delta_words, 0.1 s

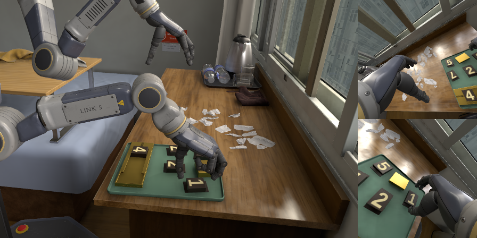R 62 395 563, 1 100 0, 99 -1 10, 62, tips 15 8 124, 24 85 126, 6 85 125, -10 40 66, -21 39 59. L -18 187 809, 0 100 0, -99 0 -17, 96, tips 15 12 123, 21 -106 124, 4 -106 125, -13 -107 122, -28 -104 102. Camera 439, 2 41 91, 100 -5 0

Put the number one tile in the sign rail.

R down 3 close 4t500505500i500498500m500497500l500500500 L right 0 tipaway 0
